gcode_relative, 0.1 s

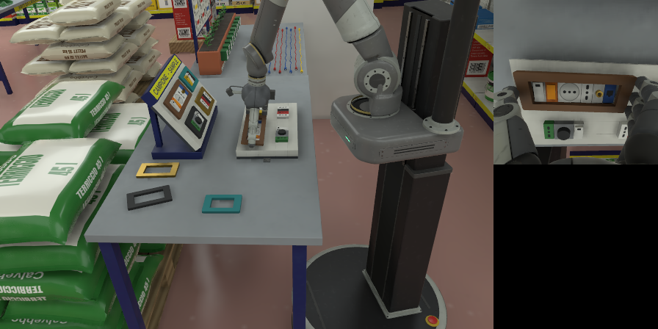R 370 -277 57, 9 -6 -99, -26 -97 3, 152, tips 0 -111 164, 30 107 167, 0 107 167, -30 108 166. Base. Camera 567 1040 773, -10 -83 -55, -98 16 -7

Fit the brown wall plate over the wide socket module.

G91 G1 X0.3 Y0.0 Z-2.1 A1.0 B1.1 C0.0 S152.3
